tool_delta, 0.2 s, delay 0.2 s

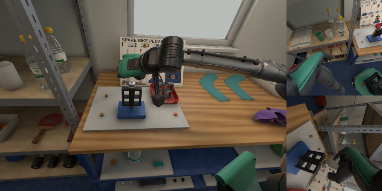R -29 235 402, 4 67 74, -100 0 4, 28, tips 15 17 124, 15 76 125, 7 44 73, -10 40 65, -21 39 58. L -464 82 48, 40 91 -14, 33 -29 -90, 96, tips 15 12 123, 21 -106 124, 4 -106 125, -13 -107 122, -28 -104 102. Base. Head -28 32. Camera 1290, 4 63 78, 100 -7 0

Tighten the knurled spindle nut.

R496502506t500500500i500500500m500500500r500500501l500500502 L500500500 B500500500
